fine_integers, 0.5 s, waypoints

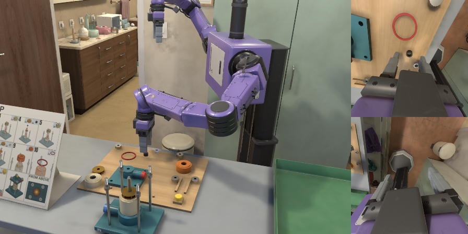R 360 -225 399, 0 0 -100, 0 -100 0, 94. L 459 201 53, 0 0 -100, -36 -93 0, 53. Base. Camera 552 1303 676, -17 -90 -41, -98 18 3
35984,-22459,39888,-31414,4,2,9400,45932,20095,5319,30863,-5789,19,5294,0,0,0

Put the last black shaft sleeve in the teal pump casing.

35991,-22470,39884,-31415,10,0,9400,45980,20234,2576,30863,-5798,14,2894,1,0,-1
